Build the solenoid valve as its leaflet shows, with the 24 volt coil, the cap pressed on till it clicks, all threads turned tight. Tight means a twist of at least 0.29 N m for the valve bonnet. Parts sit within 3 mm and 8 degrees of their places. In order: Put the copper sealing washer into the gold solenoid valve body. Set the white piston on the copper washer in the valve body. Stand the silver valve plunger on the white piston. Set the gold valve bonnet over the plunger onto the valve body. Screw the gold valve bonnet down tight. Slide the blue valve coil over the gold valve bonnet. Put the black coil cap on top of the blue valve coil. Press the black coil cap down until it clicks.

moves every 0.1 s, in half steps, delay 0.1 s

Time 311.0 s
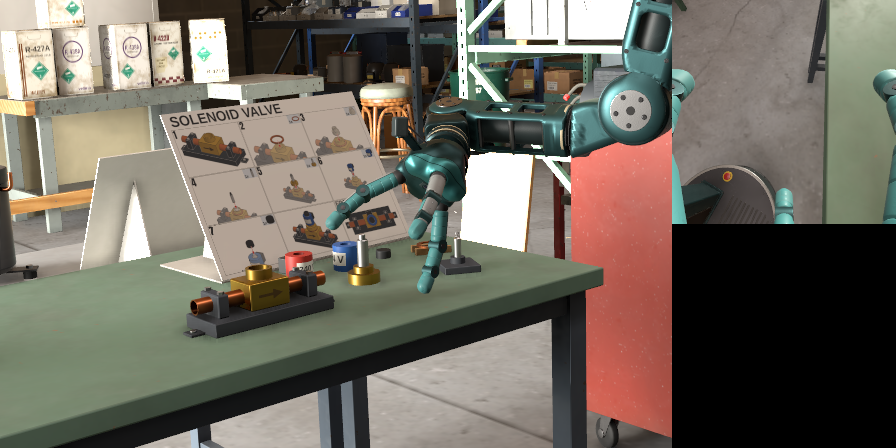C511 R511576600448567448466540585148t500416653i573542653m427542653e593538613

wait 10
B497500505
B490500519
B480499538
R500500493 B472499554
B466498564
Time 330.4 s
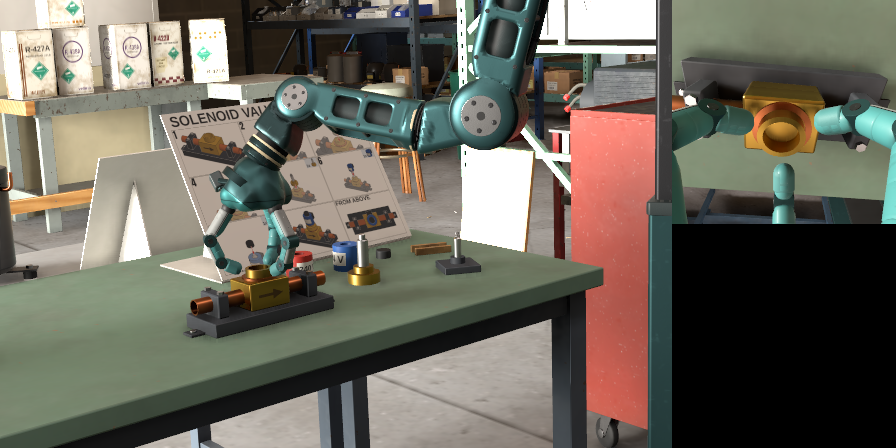C511 R466591637499600499598501521052t500466639i530517639m470518640e545538618

R500456500
R500466500
R500478500
hold
hold
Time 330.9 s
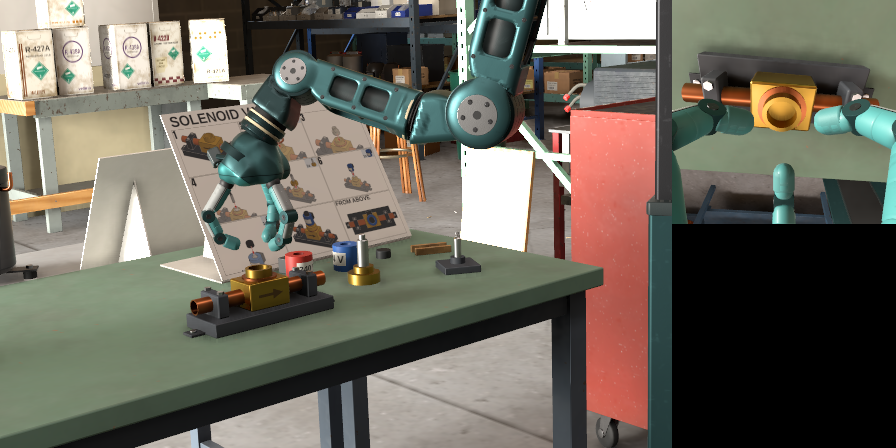C511 R466583637499600500598501521052t500466639i530517639m470518640e544538618

hold
Rt500497502i502501502m498501502
Rt500486509i511507509m489506509
Rt500472513i527515514m474515514
Rt500459510i532519511m468518511
Rt500466504i527516504m473515504
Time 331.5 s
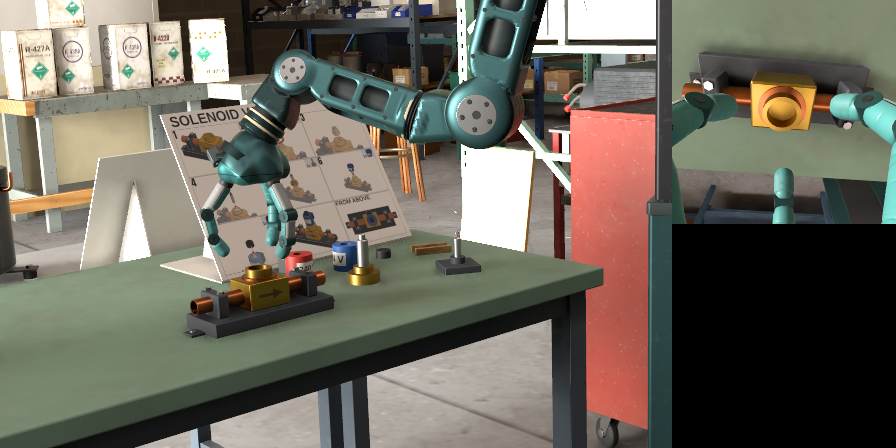C511 R466583637500600499598500521097t500444652i549528652m451529652e544538618

Rt500480499i518510499m482510499
hold
hold
hold
hold
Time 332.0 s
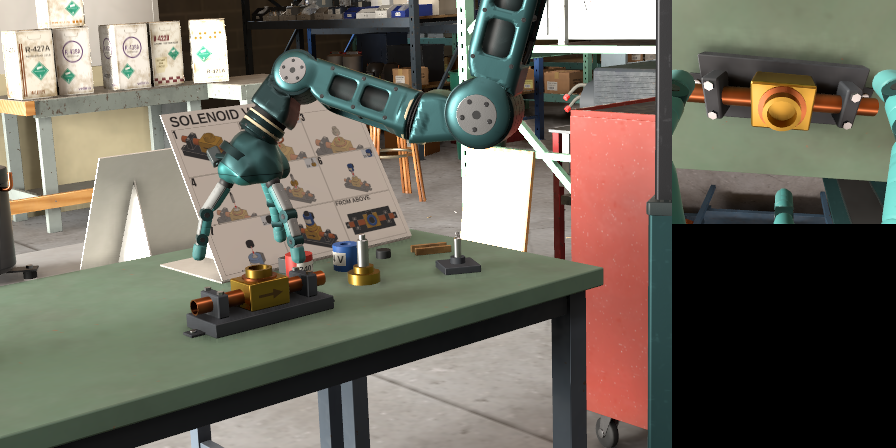C511 R466583637500600499598500521148t500416653i573542653m427542653e544538618

R497496510503500503500t500505500i498499500m502499500
R495492519507498510500t500511500i494496500m507496500
R491488533512496518500t500512500i491495500m510494500
R489486545514492525500t500509500i491495499m509495499
R487484554515492529500t500506500i492495499m509495499
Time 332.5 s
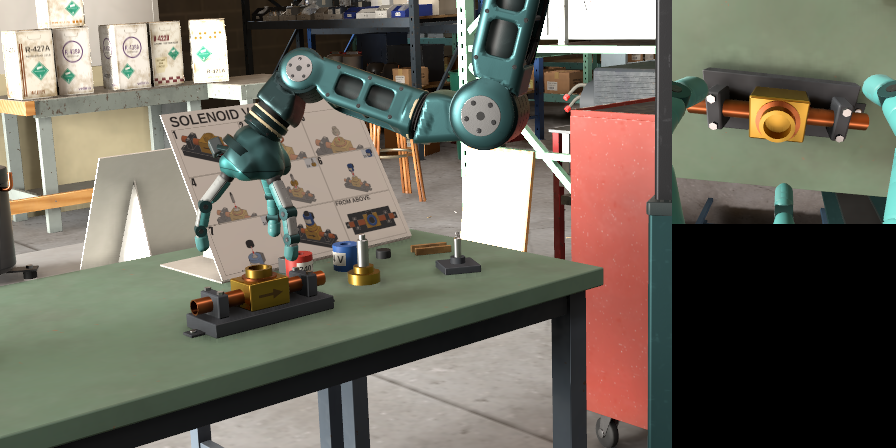C511 R465581641493600504597506523134t500426653i566538653m434538653e546538618

R485486560515490529500t500505500i491495500m509495500
R486494565512490522500t500505500i490494500m510494500
R487504567509490513500t500506500i490494500m511494500
R487516569503492503500t500507500i490494500m510494500
R491528570498492491500t500507500i490494500m510494500
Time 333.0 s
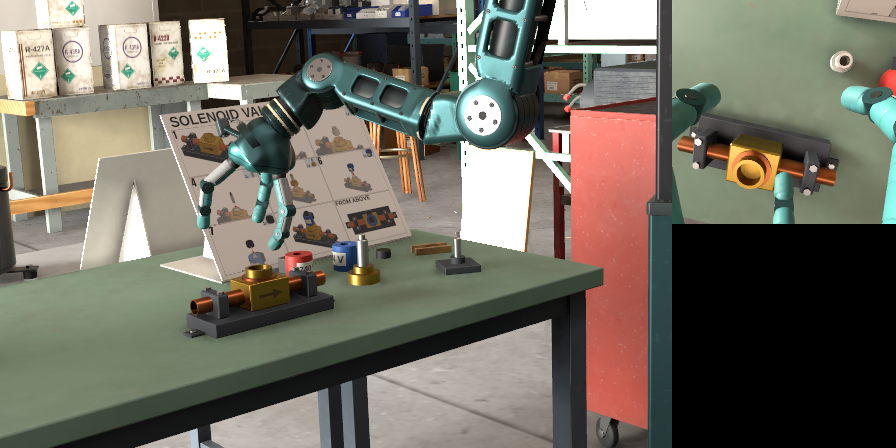C511 R460579658472595513592523533102t500437653i550529653m451528652e548538620

R492542573493492479500t500508500i490494500m510494500
R493550575489494472500t500508500i490494500m510494500
R496550567488494470500t500508500i490494500m510494500
R496544559487496471500t500509500i489494500m510494500
R498532543492496477500t500512500i489494500m511494500
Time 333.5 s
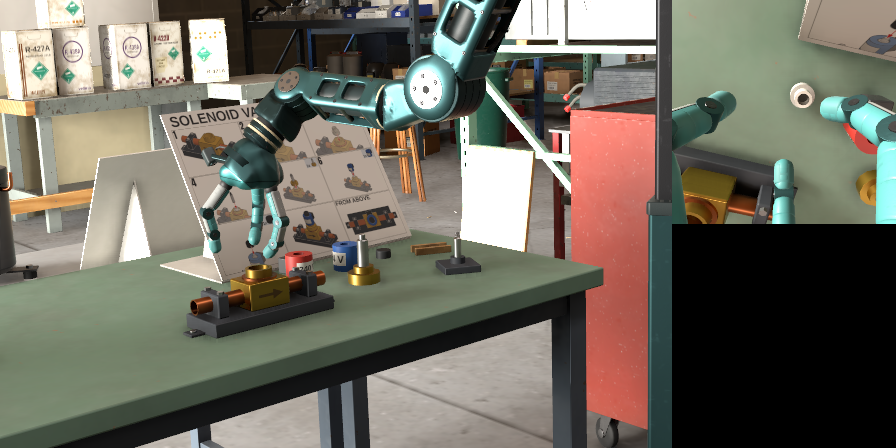C511 R459591676491599504592507538070t500450653i535520653m466520653e533530636

R501520527496498484500t500512500i489494500m511494500
R501510511498498493500t500512500i495497500m505497500
R501504502t500513500i495497500m505497500
R500500500500500500500t500512500
Rt500503499i493496498m506496498
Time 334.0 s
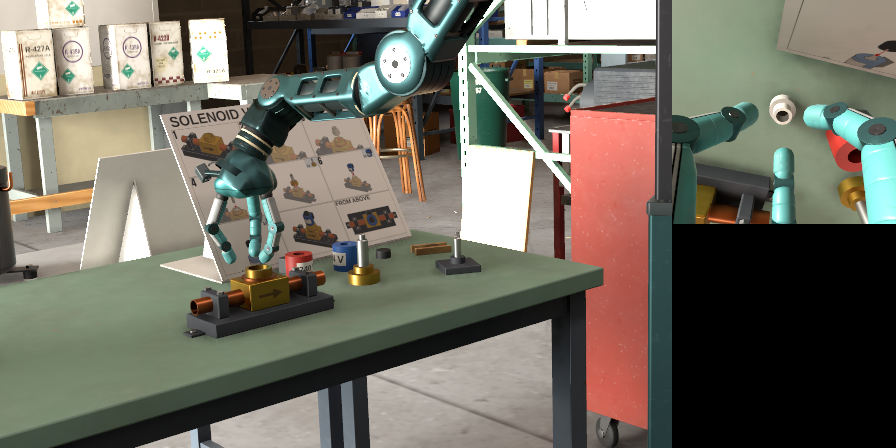C511 R459595681500600500592500539039t500470653i523513653m477513653e524522645

Rt500502500i499499500m501499500
R500502500t500503500
R501510498
R501518498t500502500
R498526499
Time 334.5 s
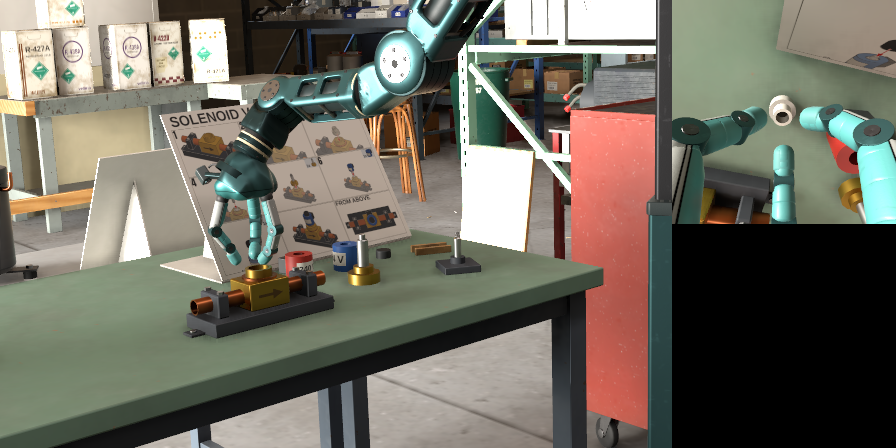C511 R459596681500600501592500539032t500476653i521512653m479512653e524522645

R498530499
R500526500
R500520500t500503500i497498500m503498500
R500512500t500505500i495497500m505497500
R500504500500498500500t500505500
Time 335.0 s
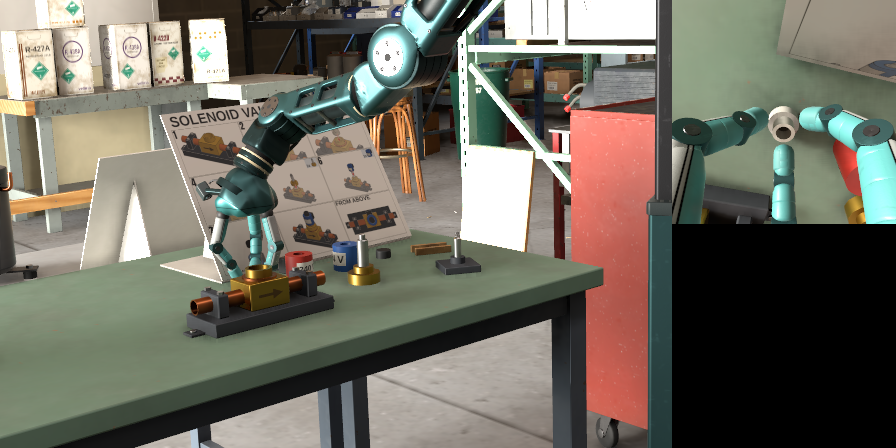C511 R459602681500600500592500539031t500476653i521512653m480512653e521520647

R500500500t500505500i495497500m505497500
R500500500500502500500t500505500i495497500m505497500
Rt500505500i495497500m505497500
Rt500501500m501499500
R500500500t500503498i495497497m505497497
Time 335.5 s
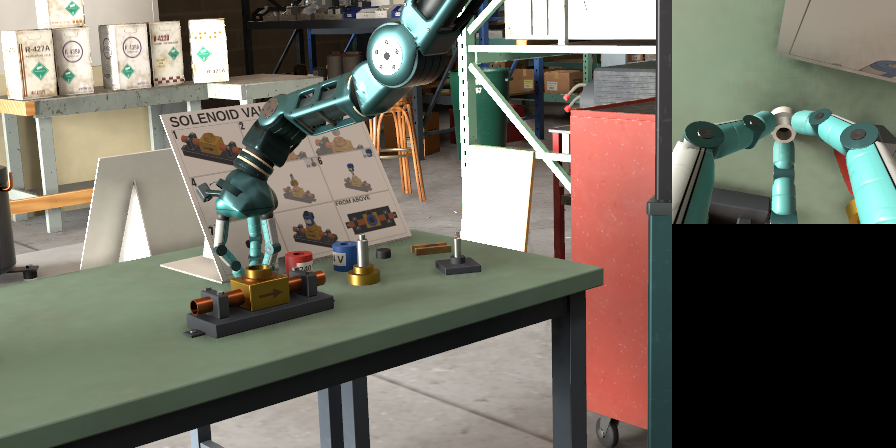C511 R459602681500600500592500539016t500484653i514508654m486508654e521519647

Rt500507496i491495494m509495494
R500498500i492495495m509495495
R500484500
R500468500
R501448498499498502500
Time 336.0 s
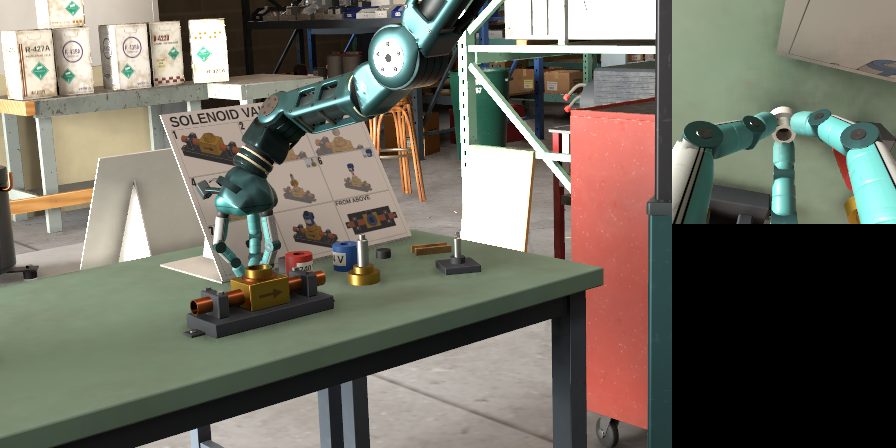C511 R459600681500600501592500539014t500485652i513508653m487508653e522520647

R502436494
R503438482504496507500
R505448468508494515500t500507497i490494495m510494495
R510464449512492522500t500508497i489494494m511493494
R512472437515488527500
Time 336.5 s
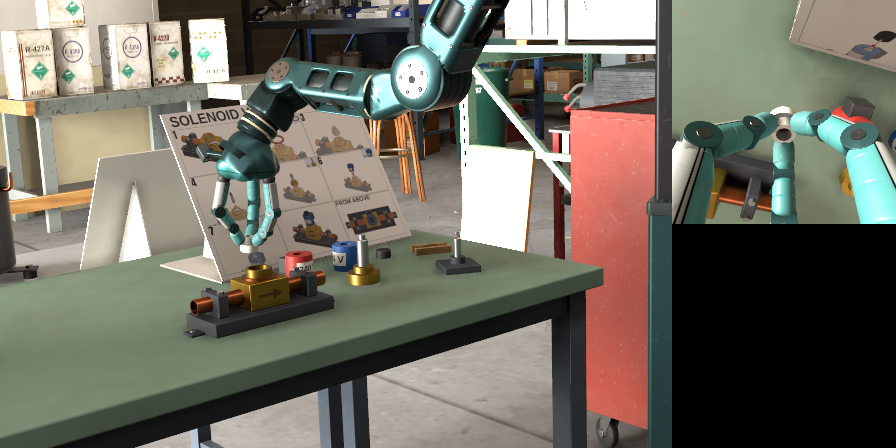C511 R459586677492600505591505542014t500485652i513508653m487508653e529527640

R514478429515486527500
R514480429514486525500t500508496
R511484430508486515500
R510486434503486505500
R508490436498486493500
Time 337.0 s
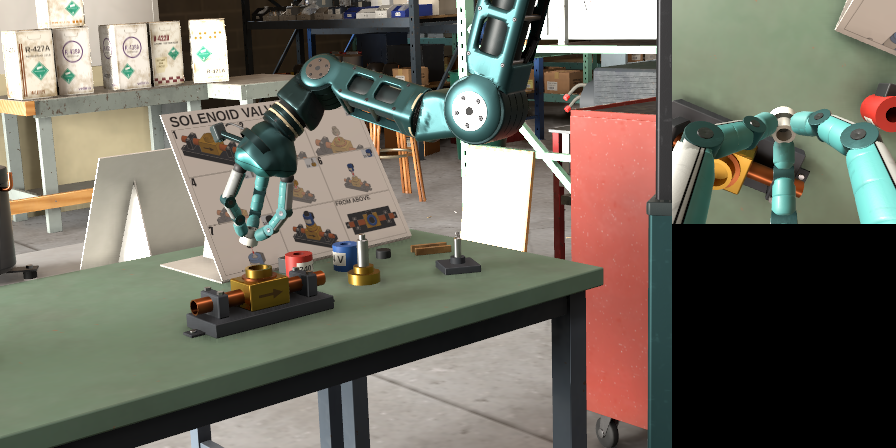C511 R462580659473595513583516554014t500485652i513508653m487508653e545537624

R508492436494486484500
R505494437492484475500
R505494439490484470500
R505496445488486470500
R505498454491490474500
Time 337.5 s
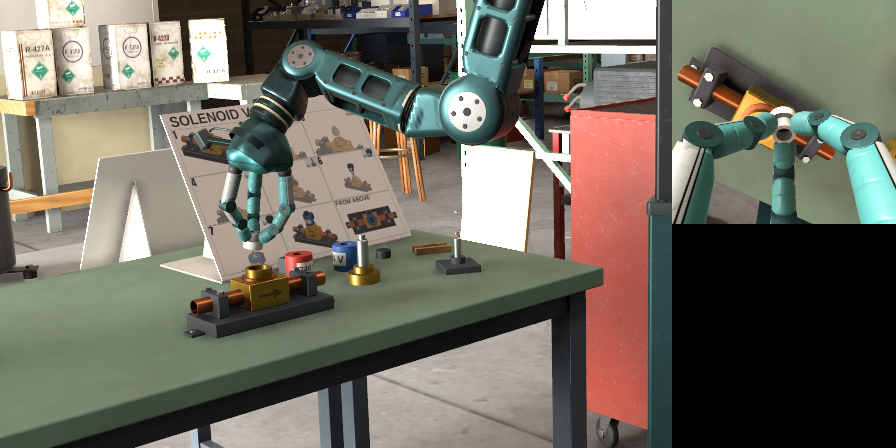C511 R464579643489599505577505564014t500485652i513508653m487508653e543537622

R504504470495492482500
R502510484496496491500
R502508494
R501504498498500499500
R500500500
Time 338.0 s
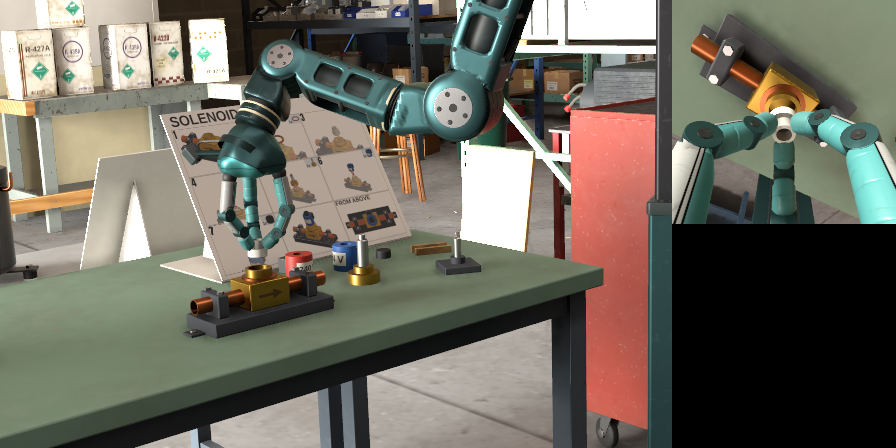C511 R465580637500600501574499567014t500485652i513508653m487508653e538535622

hold
hold
hold
R498502499501500498500
R498506499503500497500i488494494m512493494
R498510499504500495500
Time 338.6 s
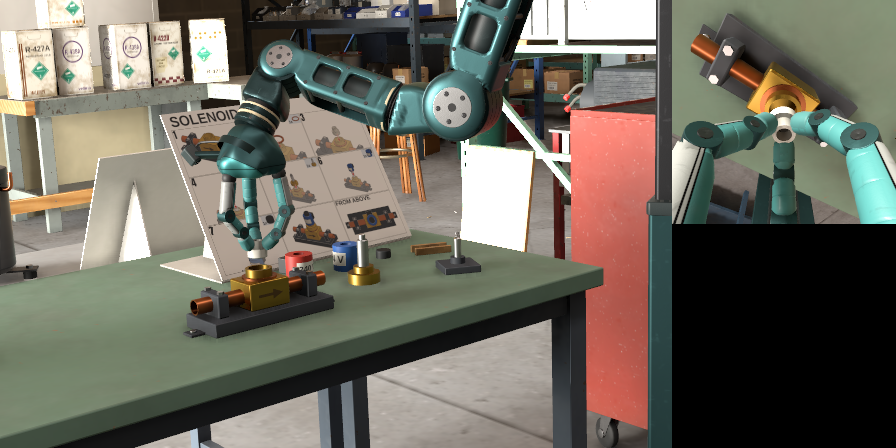C511 R465580637501600501574499567014t500485652i513508653m487508653e537535622

R500512500504500495500
R499512498503500497500
R501512498503500497500
R500514500
R500512500
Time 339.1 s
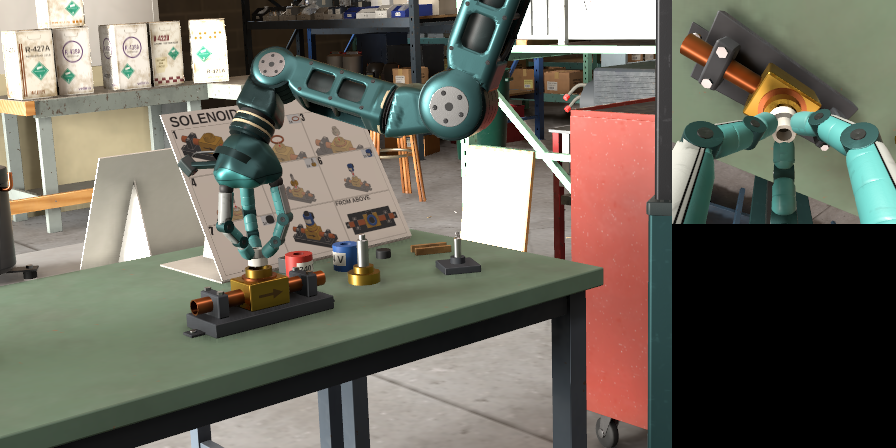C511 R465583637505600504574494567014t500485652i513508653m487508653e536535622

R500512500
R500512500
R500512500
R500508500t500507497i488494493
hold
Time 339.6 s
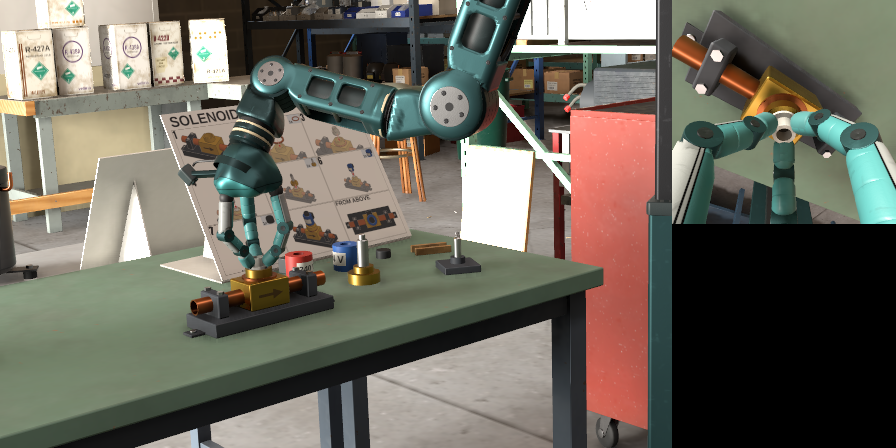C511 R465587637505600504574494567014t500485652i513508653m487508653e536535622

hold
Rt500506497i489495494m510494494
Rt500503499i496498498m504498498
Rt500499500i501500500m499500500
hold
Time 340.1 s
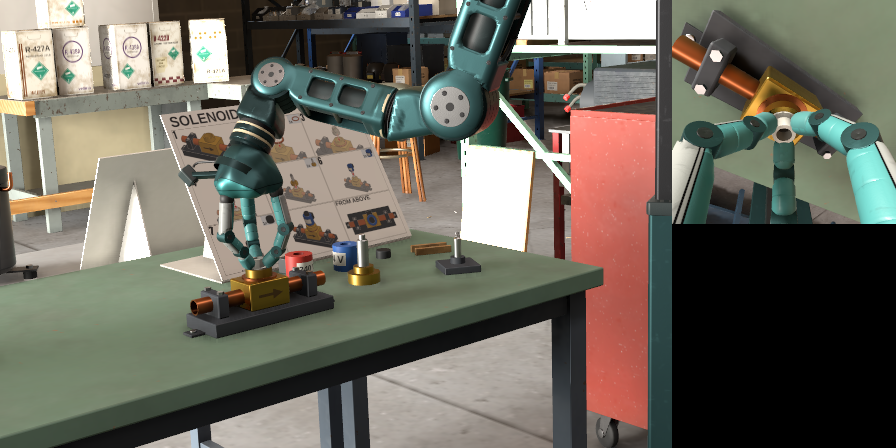C511 R465587637505600504574494567014t500485652i513508653m487508653e536535622

Rt500498500i501501500m499501500
Rt500497500i502501500m498501500
Rt500495500i504503500m496503500
Rt500493501i505503500m495503500
Rt500493501
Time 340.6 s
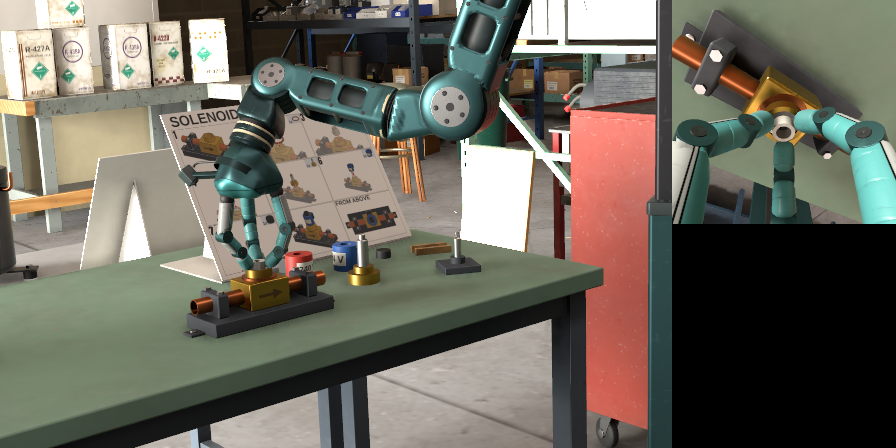C511 R465587637505600504574494567023t500480652i517510653m483510653e536535622

Rt500498500
R500498500
R500488500497500503500
R502474501496500507500t500502500i498499499m502499499
R509466511497504512500t500502499i496498498m504498498
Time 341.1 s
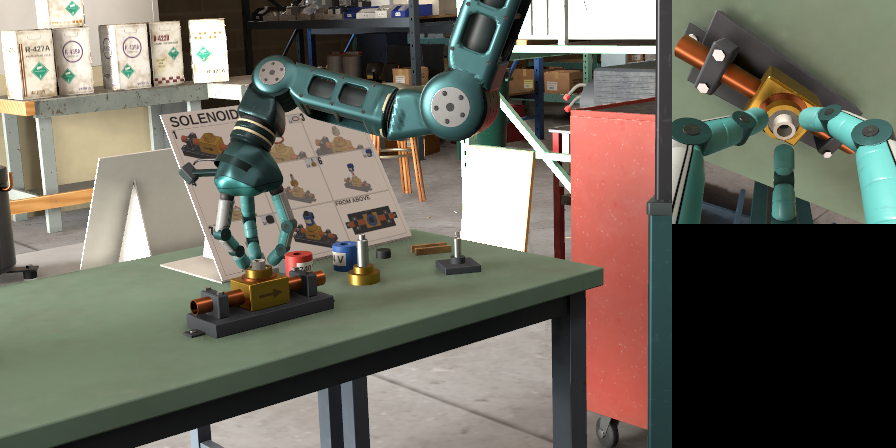C511 R465586637504600503574495567030t500477652i520512653m480512653e537535622

R521468522500508515500t500501500i498499500m502499500
R533478538505514518500t500501499i498499499m502499499
R544490550511520522500t500504499i495497498m505497498
R551496556514524525500t500499500i500500501m501500500
R554498559515526527500t500501500i497498499m503498499
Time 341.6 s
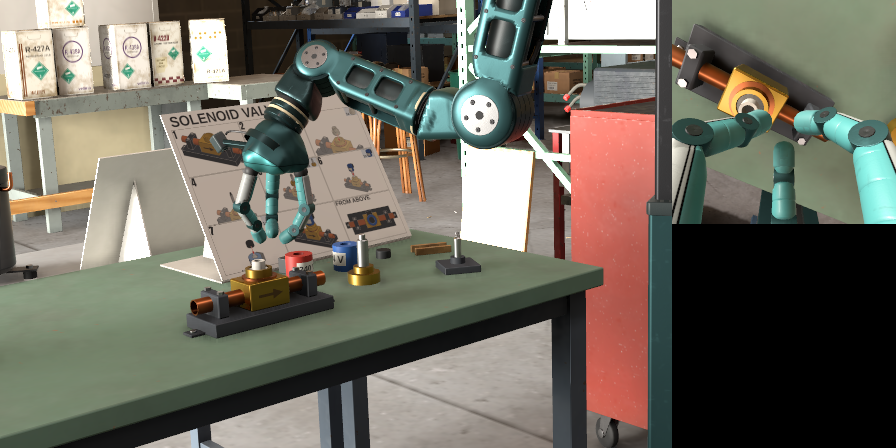C511 R472580645488599507581506558020t500480651i515509651m485509651e547538620

R554498559515526527500t500499501i503502501m497502501
R552498560516524525500
R550498560516524525500m497502501
R552498560516526525500
R552500558516526525500
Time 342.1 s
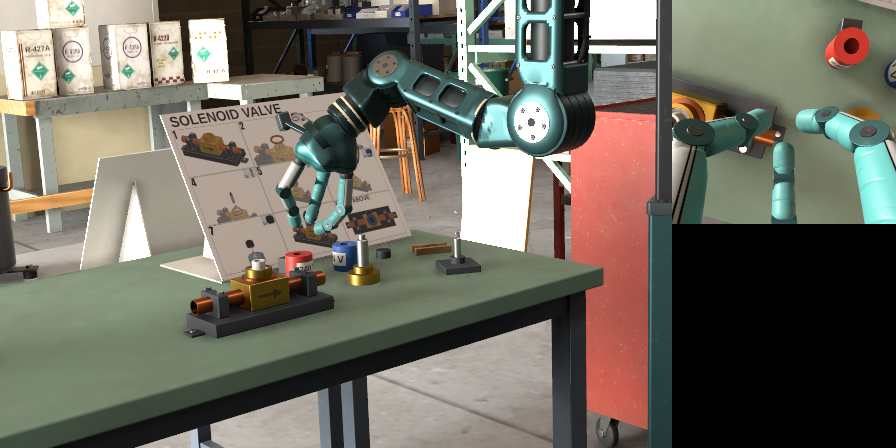C511 R485579661468592524589520541025t500479652i518510652m482510652e564540610

R553500556514526523500
R554500553509526519500
R557502549504526514500
R558506543496524505500
R560508538488524497500
